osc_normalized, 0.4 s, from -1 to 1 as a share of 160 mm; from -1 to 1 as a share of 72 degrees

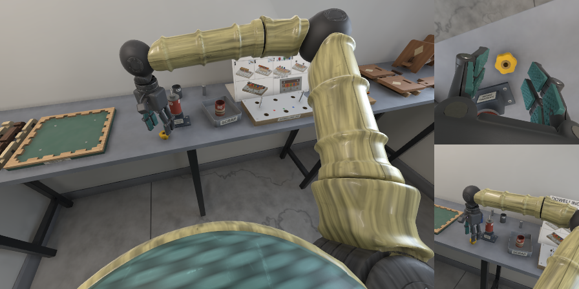R 617 63 63, 0 0 -100, 56 83 0, 63. Camera 127 -21 453, 65 -17 -74, -26 -97 0

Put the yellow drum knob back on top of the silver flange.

[-0.006, -0.012, -0.206, 0.000, 0.000, 0.000, 0.11]
